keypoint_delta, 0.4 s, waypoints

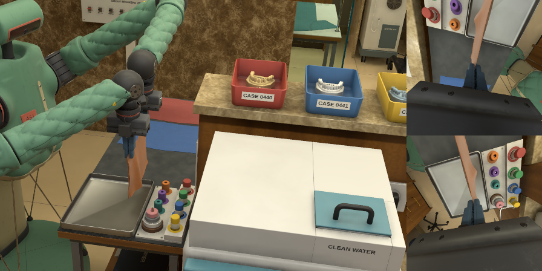R -177 814 1333, 0 100 0, 99 0 -16, 2. L -153 812 1485, 0 100 0, -99 0 16, 2. Base. Camera 998, 2 49 87, 100 -4 0

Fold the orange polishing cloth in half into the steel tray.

R489501437505499498496499499 L490500436504500499495500501 B500500500
